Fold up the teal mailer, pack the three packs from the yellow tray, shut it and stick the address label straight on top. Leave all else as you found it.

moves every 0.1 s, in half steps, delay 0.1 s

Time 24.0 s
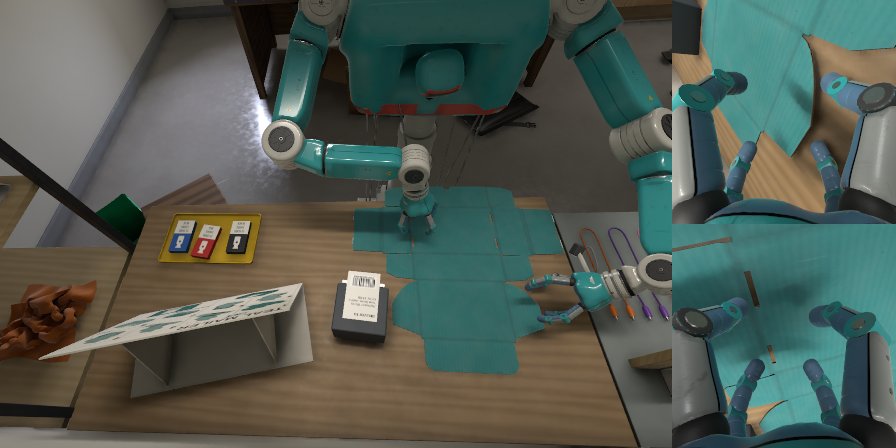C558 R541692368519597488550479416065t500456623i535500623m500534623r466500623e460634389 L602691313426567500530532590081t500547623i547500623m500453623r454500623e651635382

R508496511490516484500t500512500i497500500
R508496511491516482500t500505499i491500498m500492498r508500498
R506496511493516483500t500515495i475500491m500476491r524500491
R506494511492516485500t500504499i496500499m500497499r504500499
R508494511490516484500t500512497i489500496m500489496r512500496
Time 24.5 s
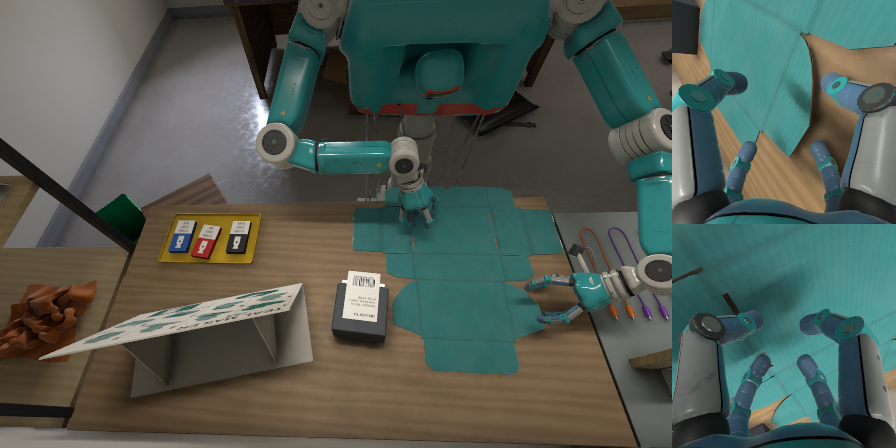C558 R543691370532592477532466411039t500470622i523500621m500523621r477500621e455640394 L602691313426567500530533590081t500547623i547500623m500453623r454500623e651635381

R509494509490516484500t500496502i513500504m500513504r487500504e488522522
R506496511493516483500t500496502e490522523
R506496511493516483500m500511504
R506496511490518484500
R507496509490518484500i502500501r498500501
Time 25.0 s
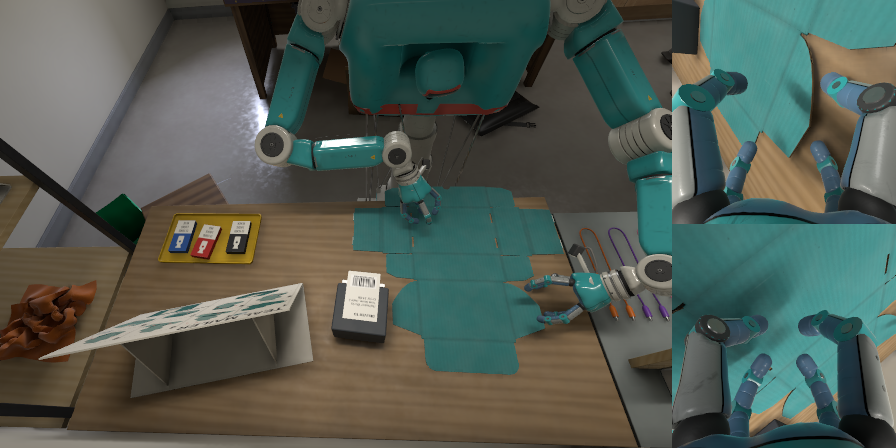C558 R545690373541584465513456411041t500472623i527500622m500527622r473500622e452647401 L602692313426567500530533590081t500547623i547500623m500453623r454500623e651635381

R507496509490516484500
R505498509493516483500
R505498509493516483500
R505500507490516484500
R507500509490516484500
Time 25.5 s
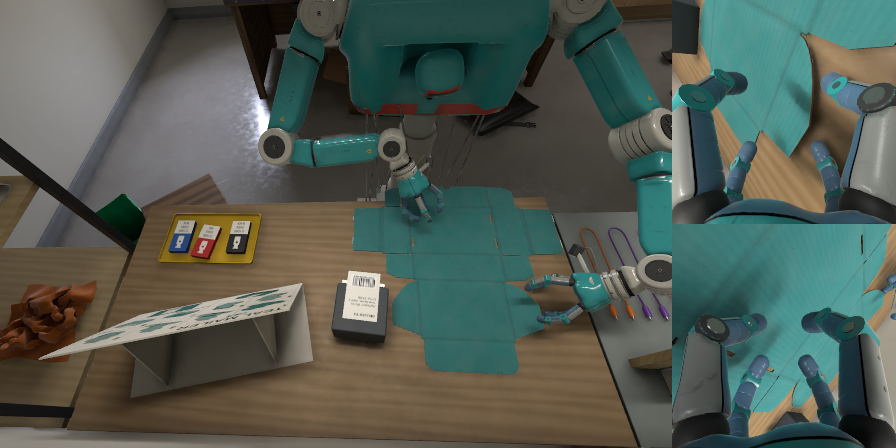C558 R547689374546574451491449414043t500472623i529500623m500528623r471500623e450656410 L602691313426567500530533590081t500547623i547500623m500453623r454500623e651635381

R508502511492514485500
R508506511494514487500
R507512509495510491500
R505518507
R503520505
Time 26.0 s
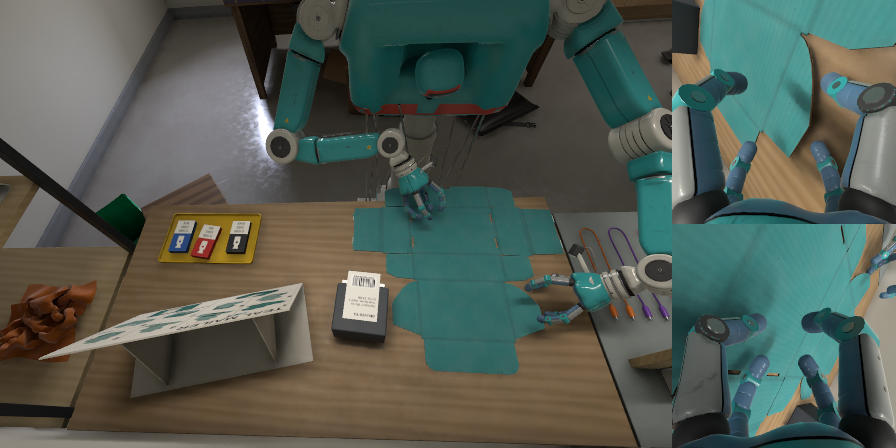C558 R549691376548565441474446420043t500472623i529500623m500528623r471500623e452664420 L602691313426567500530533590081t500547623i547500623m500453623r454500623e651635381

R501518504e499502504
R502516502
R500518502
Rt500497501r497500501
hold
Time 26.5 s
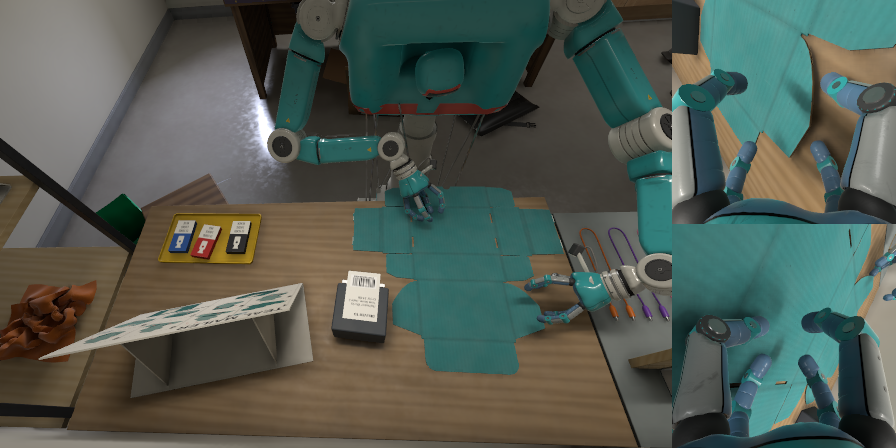C558 R550694377549564440474446420040t500475622i529500623m500528623r475500622e452665422 L602691313426567500530533590081t500547623i547500623m500453623r454500623e651635381

Rt500494502r494500502
Rt500493503r493500502
Rt500492503r492500502
Rr491500503
Rt500491503r490500503
Rt500490503 L500498498
Rt500489503r489500503
Rt500488503r488500503
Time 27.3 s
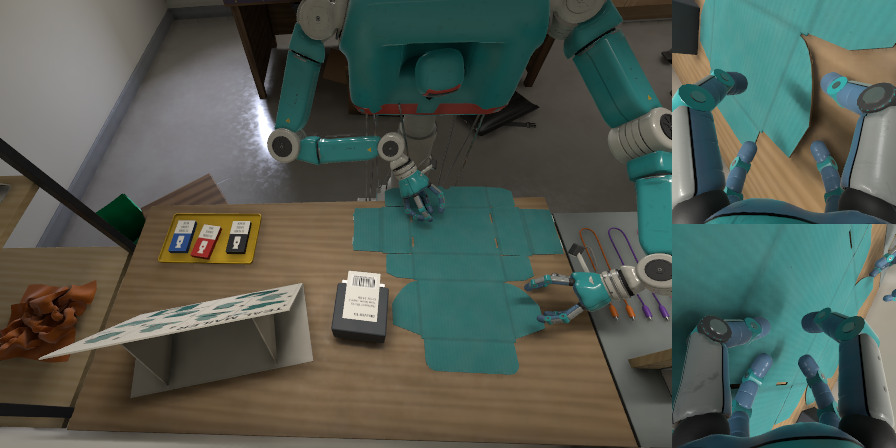C558 R550695377549564441474446420040t500475622i529500623m500528623r475500622e452665422 L602691313426567500530533590081t500547623i547500623m500453623r454500623e651635381

Rt500487504r487500503
Rr486500503
Rt500486504r485500503 L486498500
Rt500485504r485500503 L459498502
Rt500484504r484500504 L443498503e488500496
Rr483500503 L443498505
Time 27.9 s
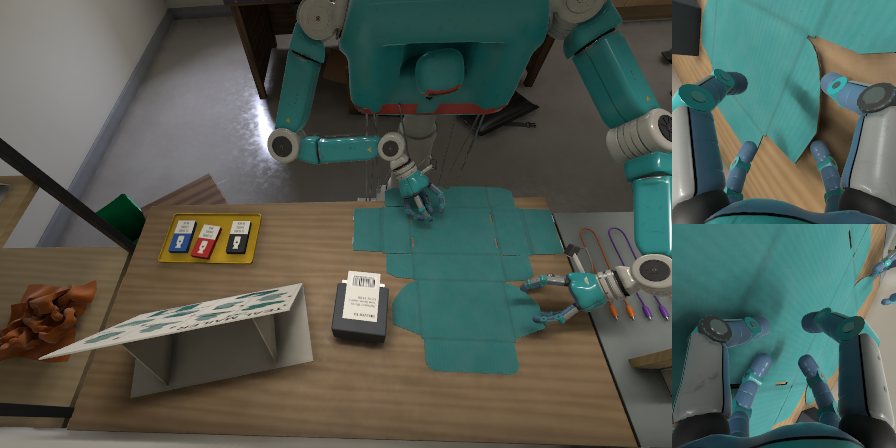C558 R550694377549564441474446420040t500475622i529500623m500528623r475500622e452665422 L598691313426567500530533590081t500547623i547500623m500453623r453500623e650635381

Rt500483503r483500503 L459488506497506504500
Rt500483503r482500503 L474474510491516507500
Rt500482503 L490466513487522508500
Rr482500503 L500466516487522506500r502500500
Rt500482503r482500503 L503468517487520504500
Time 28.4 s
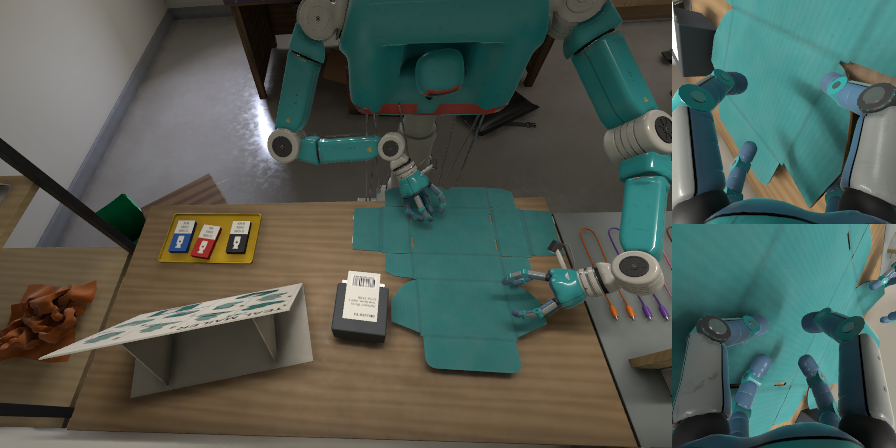C558 R550694377549564440474446420042t500473623i529500623m500528623r473500623e452665422 L589687315424565504537539584081t500547623i547500623m500453623r451500623e649635380

Rr481500503 L506470515485518504500r504500500
L507470517485518504500
Rt500482503r481500503 L507468521483520503500r505500499
Rr480500503 L506466523482520501500r506500499
L506466523484520501500
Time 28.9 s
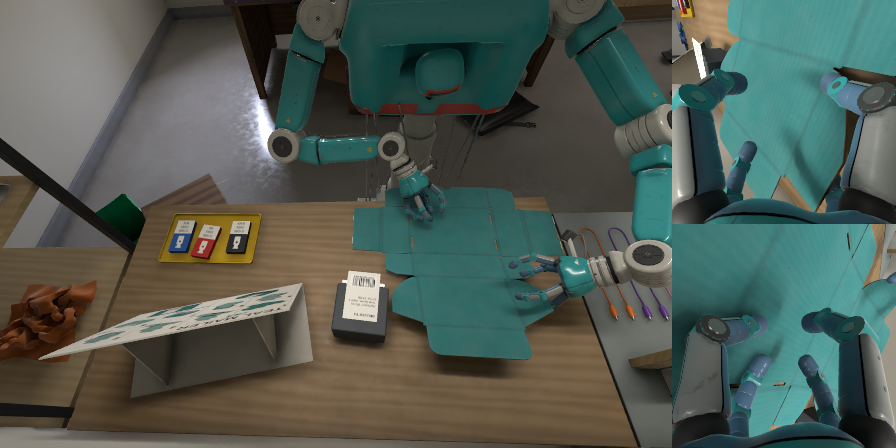C558 R550694377549564440473446420042t500473623i529500623m500528623r473500623e452665422 L590679320423563509549551570081t500547623i547500623m500453623r450500623e655633382

L508468526482520501500r507500500
L508468530480520501500r507500500
Rr480500503 L509468534480520501500e536484516
Rt500482502r479500502 L509470534478520499500r507500500
L509474536476522498500
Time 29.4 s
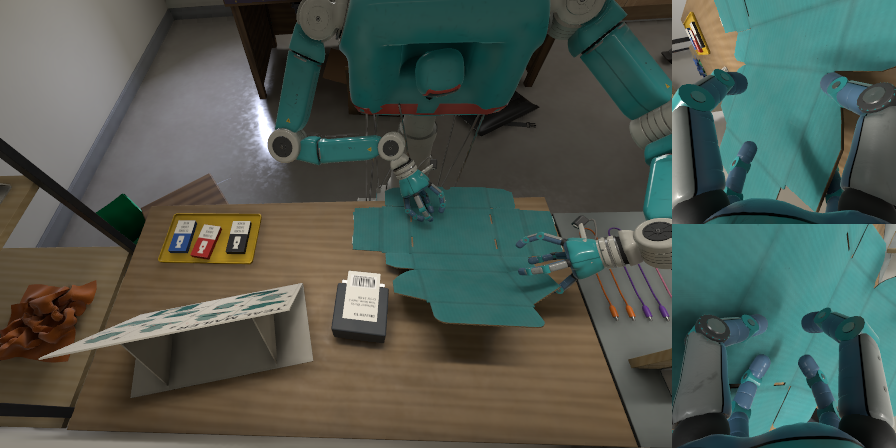C558 R550694377549563440473446420043t500472623i529500623m500528623r473500623e453665422 L592671327424564511560562550081t500547623i547500623m500453623r452500623e663630386

Rt500483502 L510476540474524498500
L509476544472524498500r506500500
L511478546470524497500
Rr479500503 L511482546472524498500
Rt500485503 L511486546474524496500
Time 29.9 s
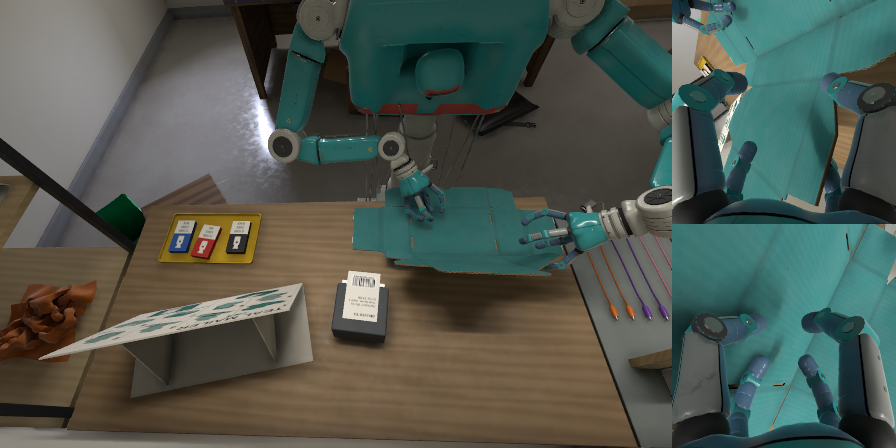C558 R550694377549563440473446420044t500471622i529500623m500528623r472500623e453665422 L595666337428569511569569522081t500547623i547500623m500453623r454500623e673627393

L511488546474524496500r504500500
L509488548474524496500
Rt500486503 L511492548476522496500r503500500
L511498548476522496500
L511502546476524496500r502500500
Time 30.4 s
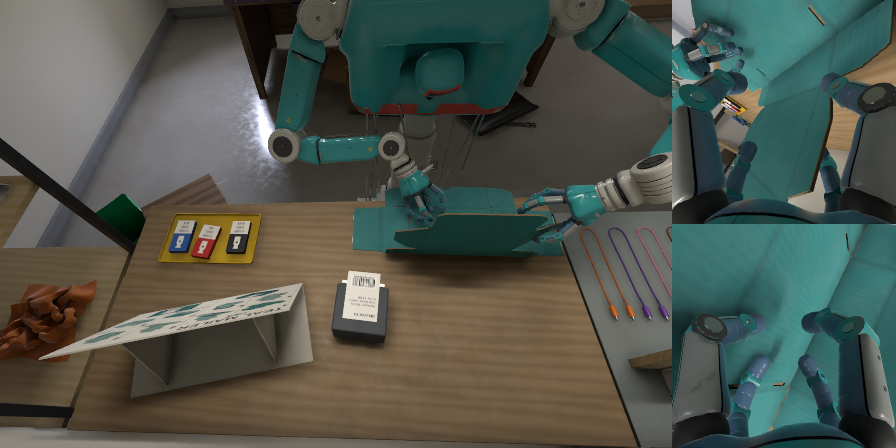C558 R550694377549563440473445421044t500471622i529500623m500528623r472500623e453665422 L598663351433574508573567487081t500547623i547500623m500453623r455500623e681624401

Rt500487504 L513502547478526499500
L513506547478524499500r502500500e522486530
L511510544476524496500r501500500
Rt500488503 L511514544477524494500
R494520499 L512516542477524494500
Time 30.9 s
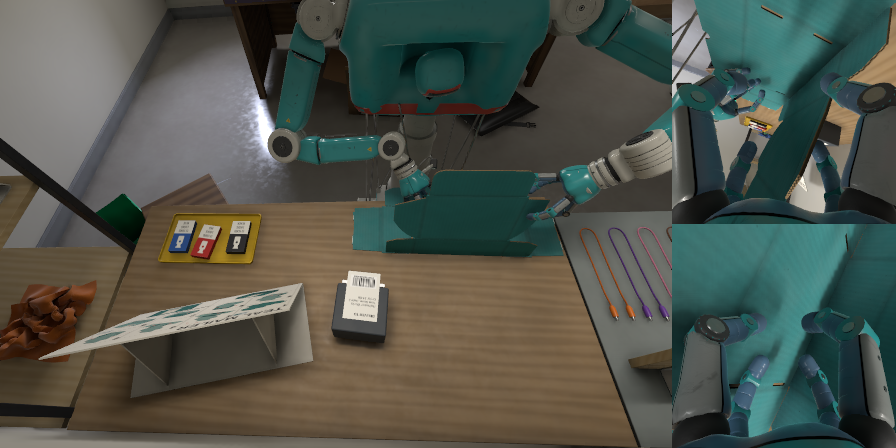C558 R550694377549563440474445420044t500471623i529500623m500528623r471500623e453665422 L601665364437578506568559456081t500547623i547500623m500453623r455500623e687621410

L510518540479524495500r501500500
L510522538479524495500
Rt500489502 L511524536481524495500
L511526536481524495500
L509526532481522495500r501500500
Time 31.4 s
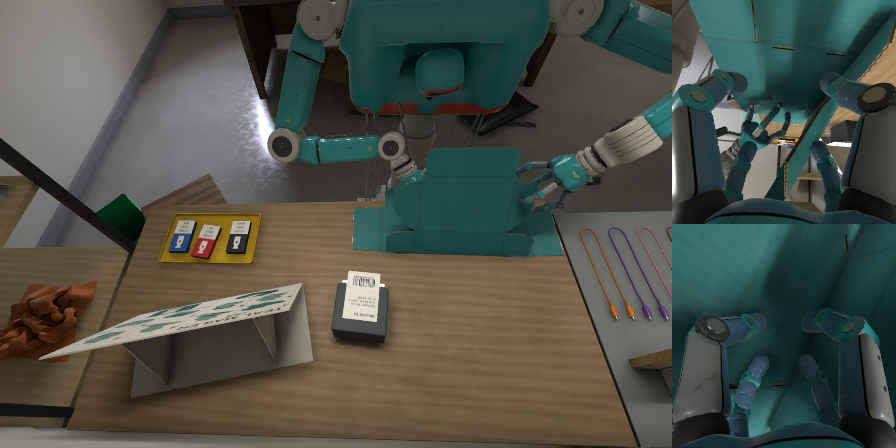C558 R550694377549563440474446420044t500471623i529500623m500528623r471500623e452665422 L604670374442582503558544431081t500547623i547500623m500453623r454500623e691619417

L506522525485518494500
Rt500490502 L505520519487516492500
L505520517489516494500
L506520515489516494500
L504518513489516494500
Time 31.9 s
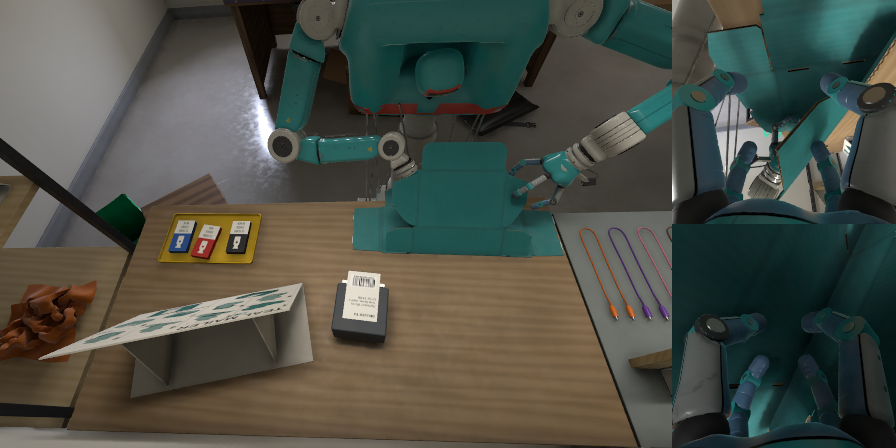C558 R550694377549563440474445420044t500471623i529500623m500528623r471500623e453665422 L606677381447585500547529417081t500547623i547500623m500453623r453500623e693619421

Rr480500503 L501508506496506497500
Rm500502500 L497490495508494501500r504500500
Rt500491502m500503500 L492478485513484506500
Rm500503500 L491472478515482506500r504500500
Rm500501500r480500502 L495478483513484506500
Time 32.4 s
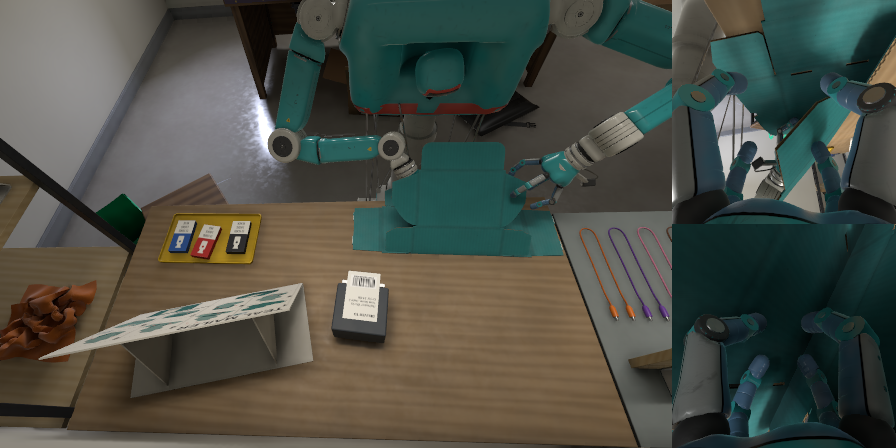C558 R550694377549563440473445421043t500471623i529500623m500528623r471500623e453665422 L606677381447585500546529416081t500547623i547500623m500453623r453500623e693619421

L497488491
hold
hold
Rt500492501 L496488485508492501500r501500500
Rr481500502 L492476472515484504500
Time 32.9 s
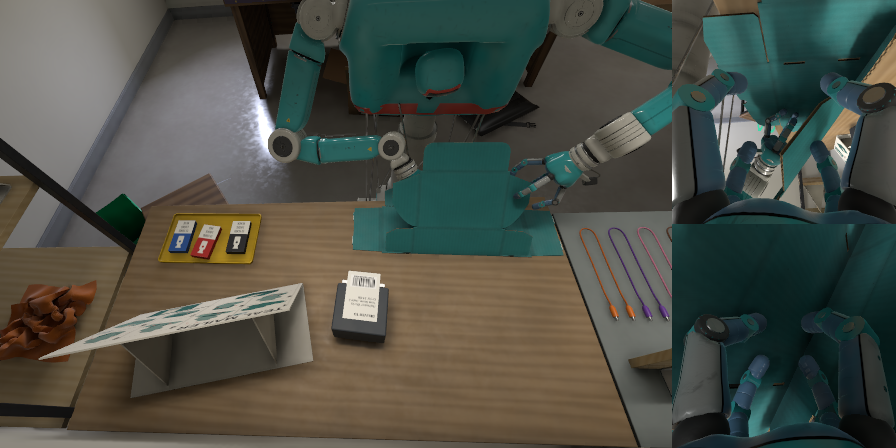C558 R550694377549563440474445421044t500471623i529500623m500529623r471500623e453665422 L605674379445583501551535422081t500547623i547500623m500453623r454500623e693619420

L491472468517480505500
L490474470517478505500
L491476468519478505500
Rt500493502 L491480464519480505500r499500500
L490480462519480505500
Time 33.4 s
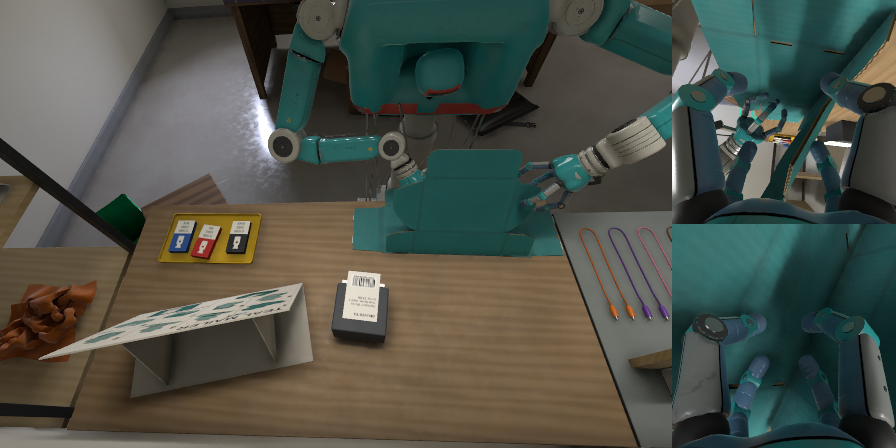C558 R550694377549563440473445421045t500471622i529500623m500529623r471500623e453665422 L603668371441580504562549439081t500547623i547500623m500453623r454500623e690620415

L489482464519480505500
L489486464520480503500
L489488466518482503500
L491490466516482502500
Rt500493503 L491492464518482503500
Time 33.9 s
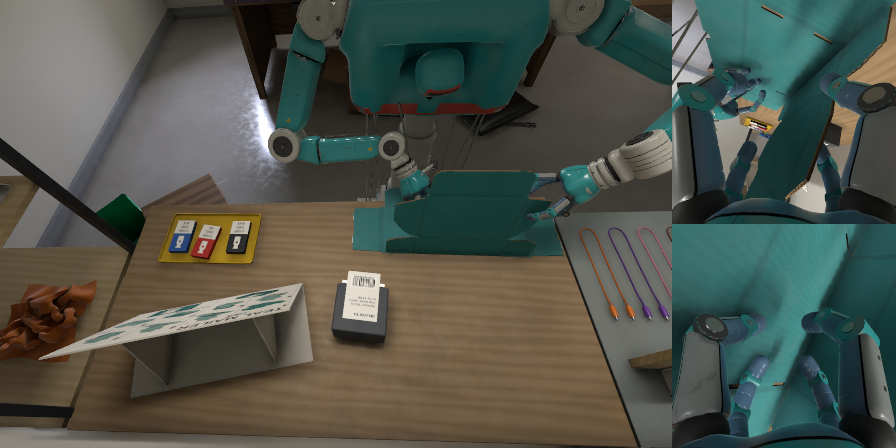C558 R550694377549563440474445421044t500471622i529500623m500529623r471500623e453665422 L601664362436577507570561461081t500547623i547500623m500453623r453500623e686622408

Rt500494503 L490492460520480501500
L493494456522478501500
L518498460518482503500
L552500468514486502500
L579500476510490502500e521482521
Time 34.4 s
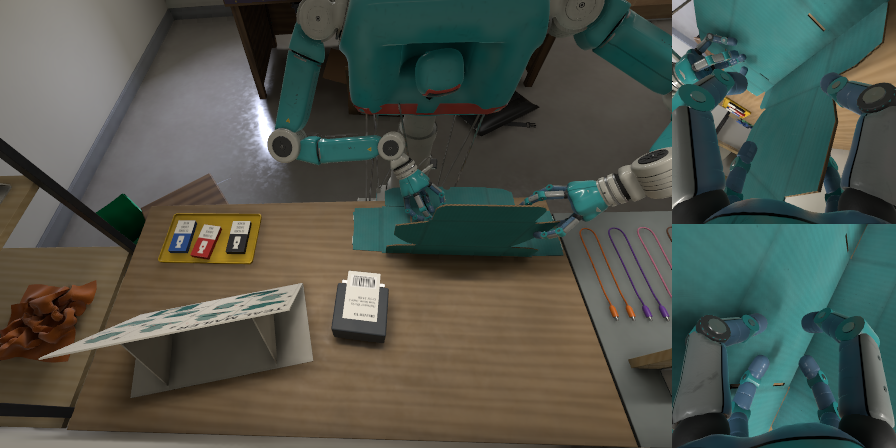C558 R550694377549563440474446420044t500472623i529500623m500529623r471500623e453665422 L600663351433574508573567486081t500547623i547500623m500453623r453500623e682624402

L586498481506494501500
Rt500493501 L556498489
hold
L502500498
Rr481500503
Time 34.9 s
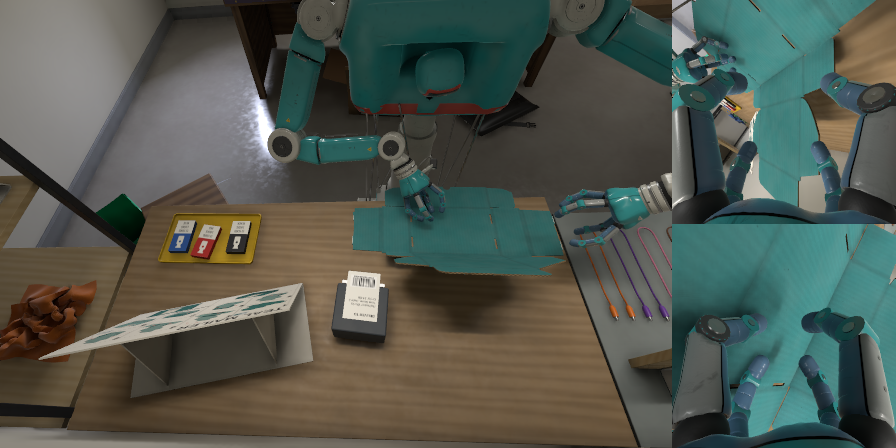C558 R550694377549563440474445420044t500472623i529500623m500529623r471500623e452665422 L616663347432573509573568493081t500547623i547500623m500453623r453500623e685621406

L500498500500498500500
hold
R492520497 B499500501
R493520493 B497500501
R492520489 L502498500 B495500503
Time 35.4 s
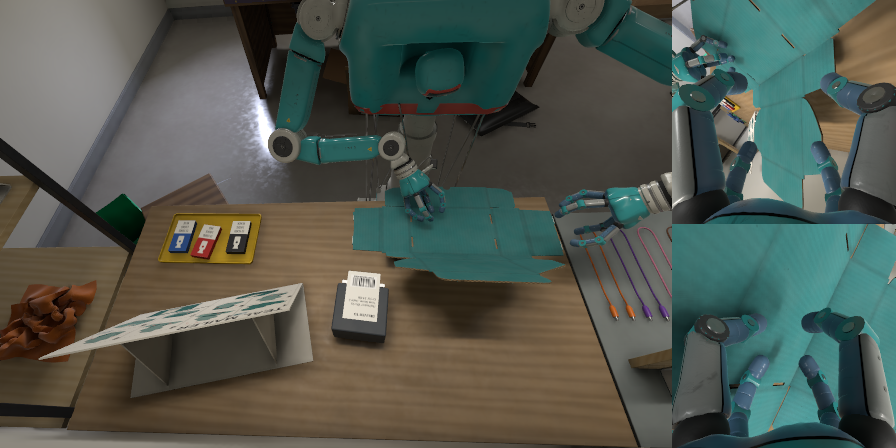C558 R550694377549563440474445421044t500472623i529500623m500529623r471500623e453665422 L616663347432573508573568494081t500547623i547500623m500453623r453500623e686621407

R490520484 L504498503 B493500505
R489520480 L506498503 B491500506
R489520478502502502500 L505498505500498500500 B490500507
R490520474 L505498505 B488500508
R489520470502502500500 L506500503 B486500509
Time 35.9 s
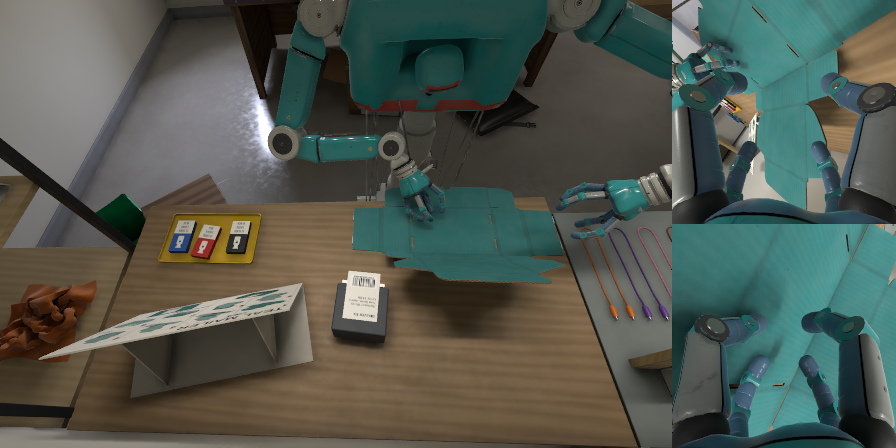C558 R550694377549564440474445420044t500472623i529500623m500529623r471500623e453664423 L618663353432573507573568495081t500547623i547500623m500453623r453500623e687620413

R489520468502502500500r482500503e496490487 B486501509
R490520468502502500500 L504498501 B485501509
R488520465502504500500 L504498499 B484501510
R490520466 L506498501500498500500 B484501512
R490520466502502500500 L504498501 B484502512
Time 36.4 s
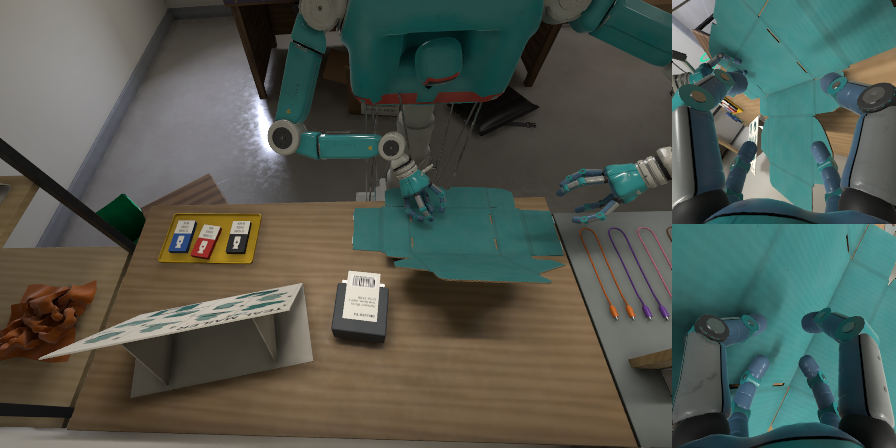C558 R550694377549563440474445421044t500472623i529500623m500529623r471500623e453661425 L622663363432573505573568497081t500547623i547500623m500453623r453500623e689620425

R490520466502502500500 L504498501 B485502513
R490520467 B485502514
R490520469502502500500 L504500501 B486502514
R492520472502504500500e500492492 B487502514
R491520476e500494492 B489502513
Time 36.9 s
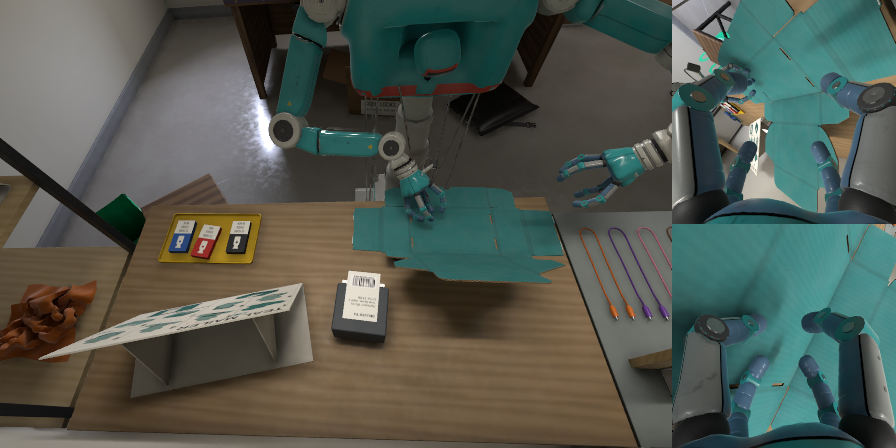C558 R550694377549564440475445420044t500472623i529500623m500529623r471500623e454659428 L625663373432573503573568499081t500547623i547500623m500453623r453500623e690619437

R492520480 B491502513
R494520482502502498500 B492503511
R493520486 L498498498 B494503510
R494520490502502499500 L497498495 B496503508
R495520495r483500503 L496500493500502500500
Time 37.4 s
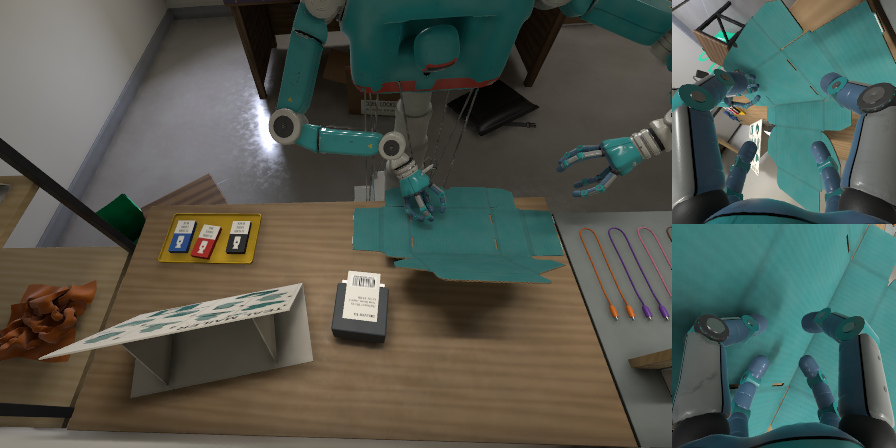C558 R550694377549564440475445421044t500472623i529500623m500529623r471500623e455657429 L628663380432573502573568501081t500547623i547500623m500453623r453500623e691620445

R495520497502502500500 L496500493
R494520499 L495498495500502500500
R494520499502502499500t500493502 L495498495
R492520498 L495500495
R492520498504502501500 L497500497
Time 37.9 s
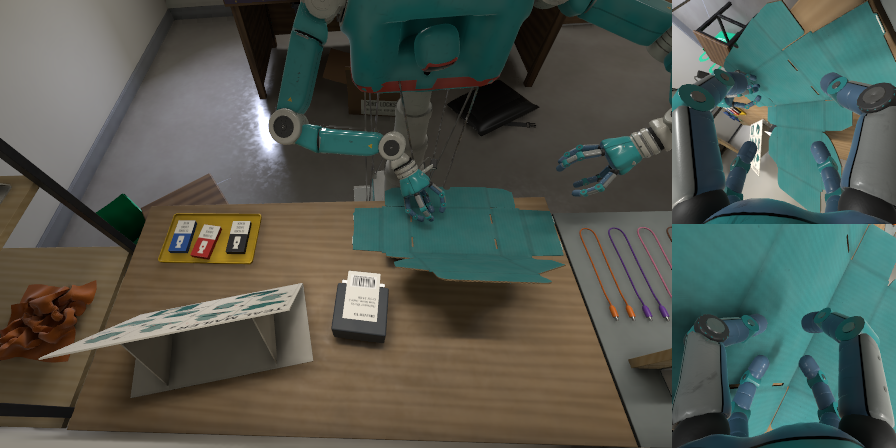C558 R550694377549563440474445421044t500472623i529500623m500529623r471500623e454657429 L627663379432573502573568500081t500547623i547500623m500453623r453500623e690620445

hold
L499498498500502500500
hold
Rt500494502
R500498498500500500500 B500500500 E500498
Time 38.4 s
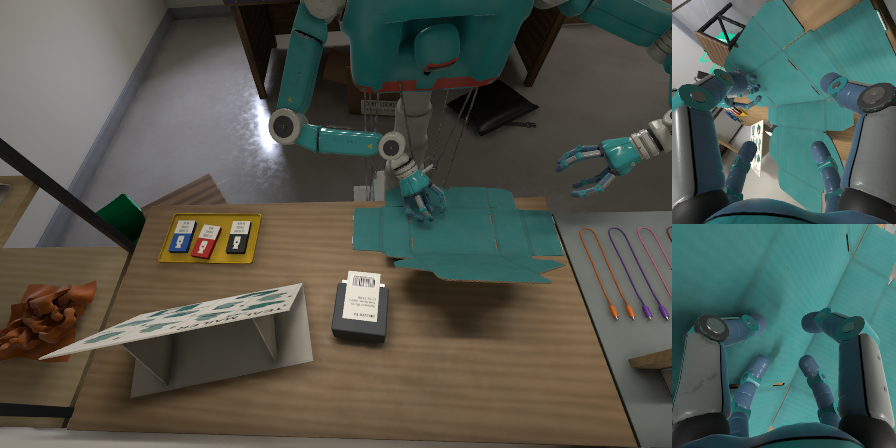C558 R550694377549564440474445420044t500472623i529500623m500529623r471500623e454657429 L627663379432573503573568500081t500547623i547500623m500453623r453500623e690621444

E498482
Rr485500502 E495459
R496506499t500500501r489500501 E493440
Rt500501500r490500501 E493439
Rt500502500r491500501 E495458
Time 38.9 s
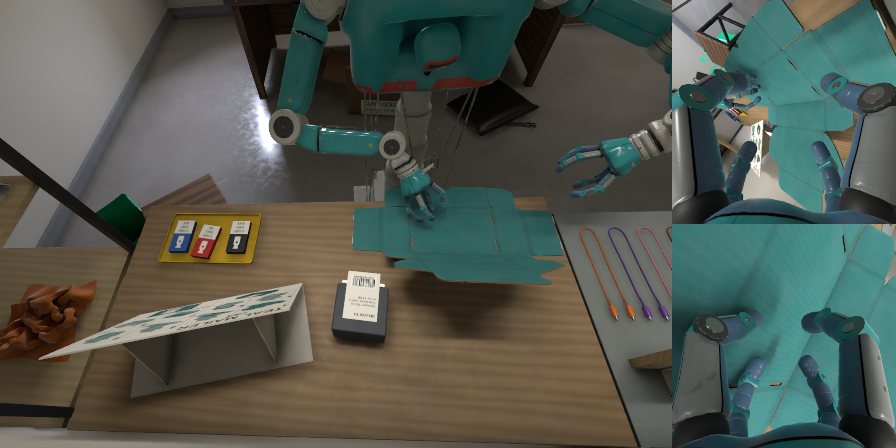C558 R551693377549563440474445421048t500468625i529500623m500529623r466500625e455657429 L627663379432573503573568500081t500547623i547500623m500453623r453500623e690621444

Rt500502499r492500500
Rt500502499r493500500
Rt500502499r493500500
Rr494500501
Rr494500501
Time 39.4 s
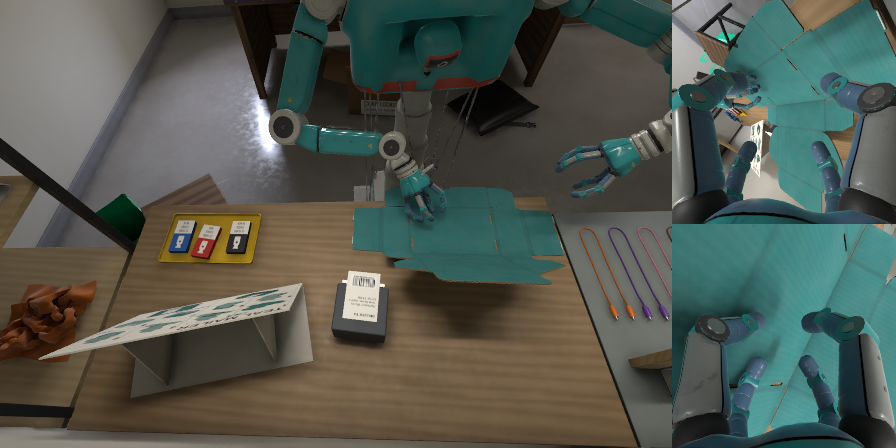C558 R550693377549563440474445421045t500471624i529500623m500529623r468500624e454657429 L627663379432573503573568500081t500547623i547500623m500453623r453500623e690621444

Rr495500501
R498500502t500495500i505500500m500505500r490500501 L495502503498502498500t500495500i495500500m500505500r505500500
R498490502t500487500i514500500m500513500r480500499 L483514511488506489500t500488500i488500500m500512500r512500500
R498480500502498502500t500483500i517500500m500517500r473500498 L469526520479510481500t500488500i488500500m500512500r512500500
R499478494506490511500i514500500r475500497 L464532525474512476500t500488500i488500500m500512500r512500500
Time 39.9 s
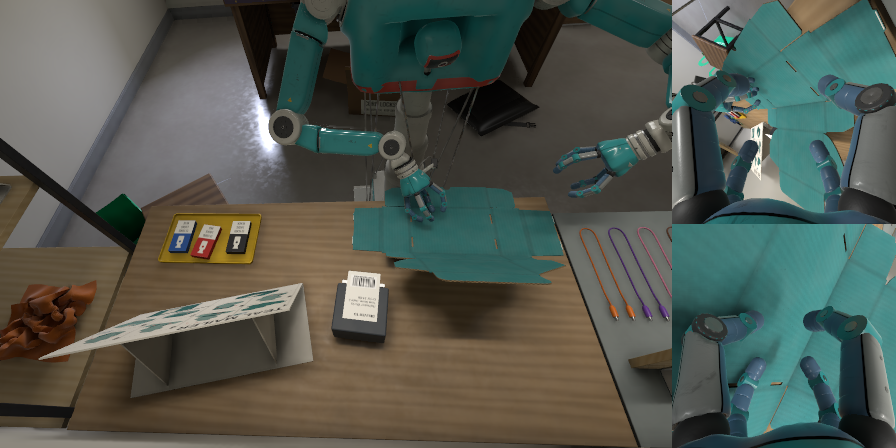C558 R550693377549564440474445420054t500466624i533500623m500533623r464500624e454657429 L625664379435576501575565496072t500542623i543500623m500457623r457500623e690621444

R500480490510482519500r488500498 L464532525474512476500t500497499i495500499m500505499r505500499
R499482485513478523500r502500500 L464534523474512478500t500487497i481500495m500519495r519500495
R499482485513476525500r510500501 L464534523474512478500t500498500i497500500m500503500r503500500
R499486484513476525500r510500501e514434446 L464532525474512476500t500489498i485500496m500515496r515500496
R499490484513476523500e518438453 L464532525474512476500t500503502i503500502m500497502r497500502
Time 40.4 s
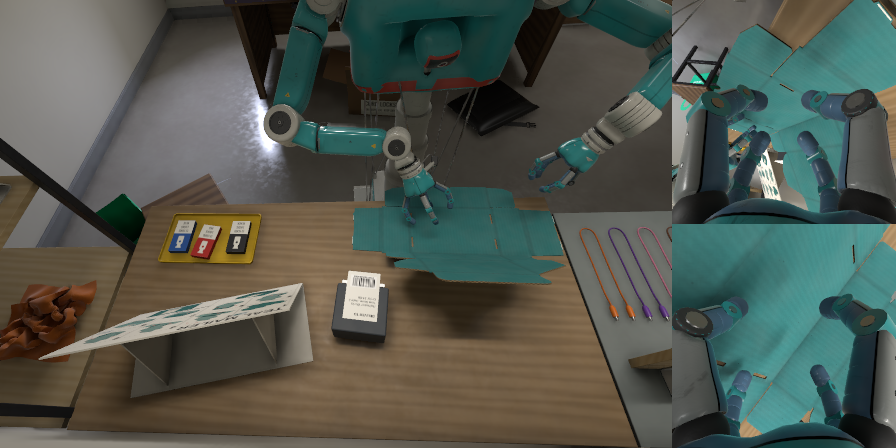C558 R550688374545576454496450414079t500453624i546500623m500546623r446500622e455645417 L616674385452587488586544473039t500527621i525500621m500475621r475500621e690622445

R497494483513478523500e523446460 L466530524476512479500t500502502i504500502m500496502r496500502
R499496487513478523500 L466528526476512479500t500504502
R501498488513476523500 L466526527474512476500i504500501m500496501
R501500486513476523500 L465524529474512476500
R500500482511478525500 L467520530474512476500r499500500
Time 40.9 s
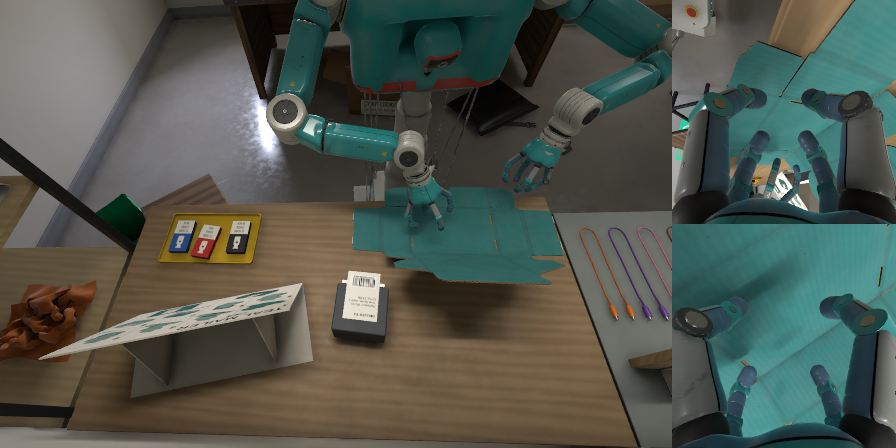C558 R549688370535590473526463411080t500453624i546500623m500546623r452500623e462631406 L607683392469591472588517455044t500529623i529500623m500471623r472500623e686629442

R500502482511478525500 L467518532474512476500
R498502481513478523500 L467518532474514478500
R498502481513478523500 L467518532474514478500
R499504484511476525500 L468516534472512476500
R501506486511476525500 L469514532472512476500
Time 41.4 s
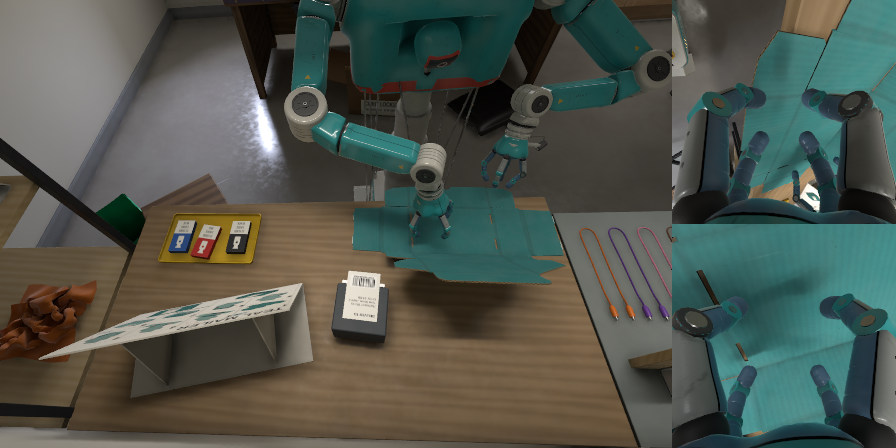C558 R549689365519597488548480415080t500453624i546500623m500546623r453500623e475624401 L599688399482588456583489445045t500529624i529500623m500471623r471500623e677641439

R499512484512478523500 L471512529474512476500
R500520482510482519500 L474514525476512479500
R499528485 L470524524479510481500
R500530492 L470534524484508486500
R498528498 L476536517491504492500
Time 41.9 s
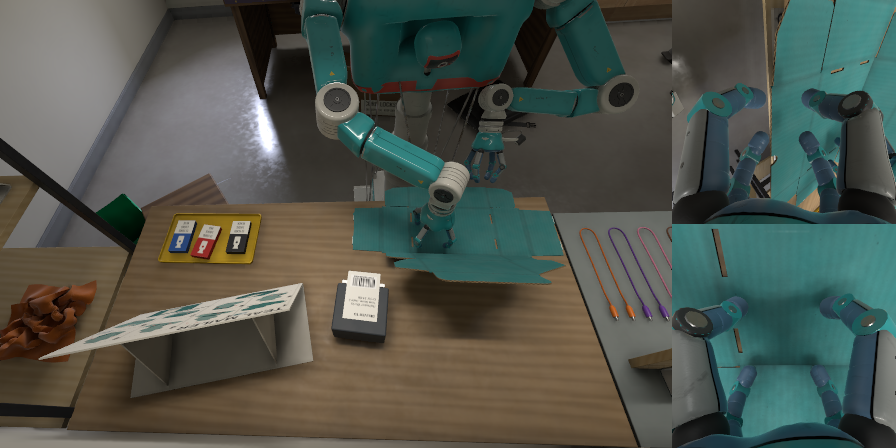C558 R548694360500600500566500425080t500453624i546500623m500546623r453500623e490623401 L590694406494577436570457442045t500529624i529500623m500471623r471500623e665654437

R500524500 L484530509
R500516502 L493516503
Rr501500501
R500516502502500502500
Rm500501501
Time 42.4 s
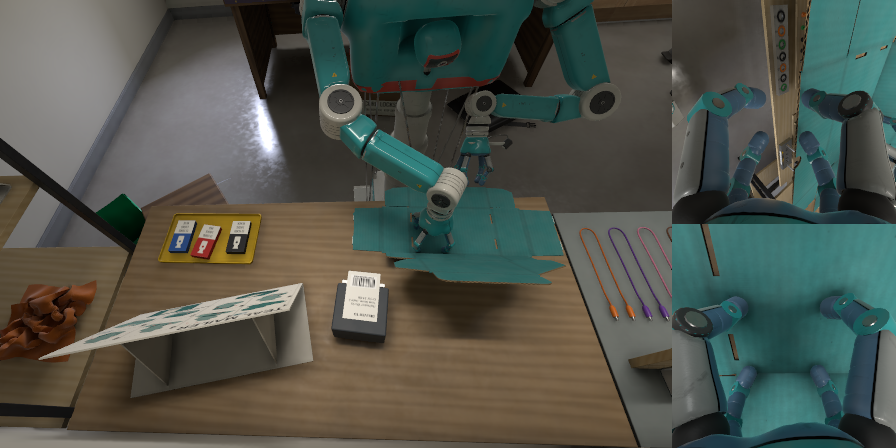C558 R548697360501600500566499425080t500453623i547500623m500546623r452500622e492625402 L586700409496574433567452443045t500529624i529500623m500471623r471500623e660658439

hold
Rr502500501 L500498492
L496500471
L494500450
Rm500502501 L495498448
